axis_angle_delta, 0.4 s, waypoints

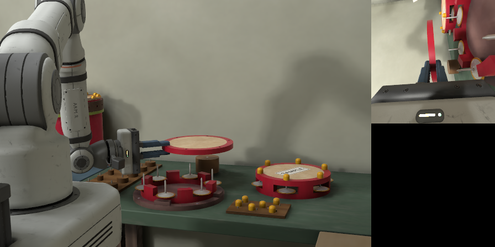R 673 -35 111, 56 -83 0, 1 0 -100, 13. Base. Camera -628 -436 397, 95 25 -16, 25 -97 -2

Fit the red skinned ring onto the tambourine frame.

position: 0.1 0.0 0.0; rotation: -0.91 -0.41 -0.04 0.2; gripper: 0.0
base: -5.4 0.0 0.0
